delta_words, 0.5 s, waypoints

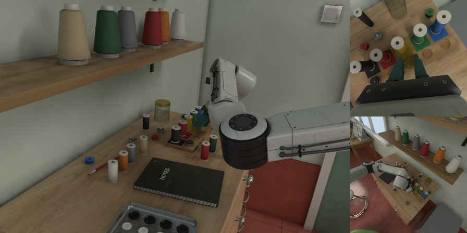R 121 387 939, -42 82 38, 67 0 74, 28. Base. Camera 1281, 3 36 93, 100 -7 0

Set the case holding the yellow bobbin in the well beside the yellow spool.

R left 1 down 7 away 1 ccw 1 close 4 B500500500
